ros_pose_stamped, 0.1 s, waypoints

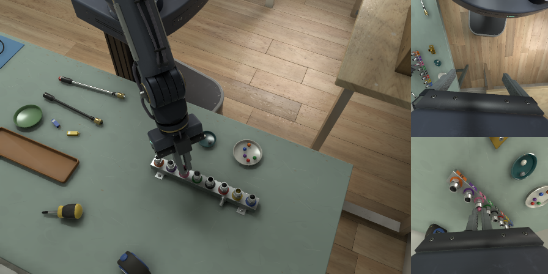R 485 -480 66, 29 -16 -94, 47 88 0, 8. L 370 -76 334, 0 0 -100, 0 100 0, 110. Camera 724 -766 808, -28 44 -85, 83 56 2
right_pose: {position: {x: 0.4847, y: -0.4804, z: 0.0657}, orientation: {x: 0.238, y: 0.956, z: -0.041, w: 0.164}}
right_gripper: {position: 0.0082}
left_pose: {position: {x: 0.3698, y: -0.0757, z: 0.3336}, orientation: {x: 0.000, y: -1.000, z: -0.001, w: 0.001}}
left_gripper: {position: 0.1100}

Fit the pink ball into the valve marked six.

right_pose: {position: {x: 0.4840, y: -0.4808, z: 0.0651}, orientation: {x: 0.234, y: 0.957, z: -0.040, w: 0.167}}
right_gripper: {position: 0.0104}
left_pose: {position: {x: 0.3699, y: -0.0758, z: 0.3337}, orientation: {x: 0.000, y: -1.000, z: 0.000, w: 0.000}}
